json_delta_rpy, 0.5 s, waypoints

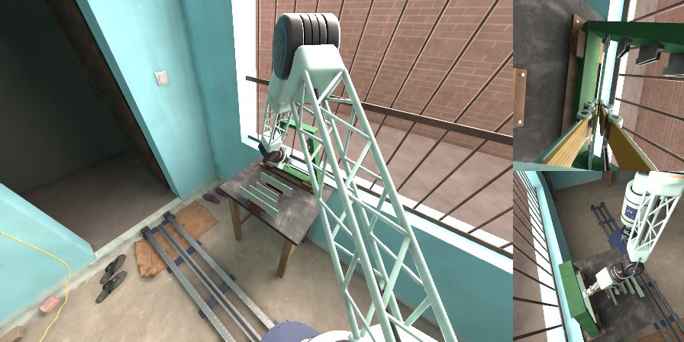R 945 153 129, 61 -36 -70, 61 -36 71, 4. Base. Camera 62 224 848, 73 12 -68, 17 -99 0

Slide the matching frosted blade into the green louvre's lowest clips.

{"arm": {"position": {"x": 6.7, "y": -3.9, "z": -6.8}, "rotation": {"roll": 0.0, "pitch": -0.3, "yaw": 0.1}, "grip": 0.00}, "base": {"forward": 0.1, "left": 0.1, "turn_left": 0.0}}
